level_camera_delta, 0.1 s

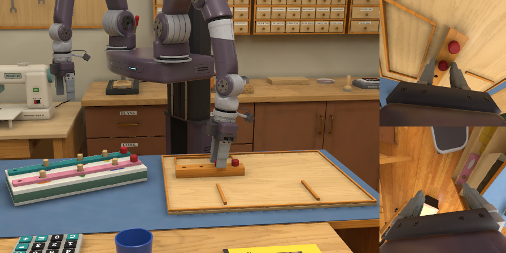R -461 334 1634, 0 100 0, 60 0 -80, 94. L 83 451 1232, -13 99 -5, 33 0 -94, 38. Base. Camera 501, 0 27 96, 100 0 0

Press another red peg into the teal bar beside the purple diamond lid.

R500500500 L500500499500500500462 B500500500
